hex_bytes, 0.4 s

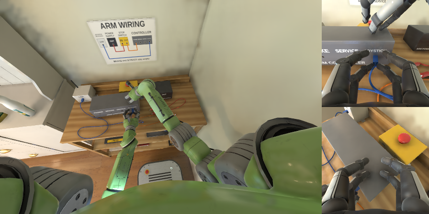R -224 614 483, -60 73 33, 48 0 87, 27, tips 18 -21 147, 18 22 146, -18 19 146, -18 -21 146. L -208 675 386, -14 30 94, 99 1 14, 28, tips 18 22 147, 18 -22 147, -18 -9 147, -18 11 147. Base. Camera 740, 0 84 54, 100 0 0

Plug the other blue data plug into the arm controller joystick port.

8068097F6800800800C8B8008008008008008008008218098007FB80D7F58067EC800800800C6180080080080080080080080080080080E8068048007FE
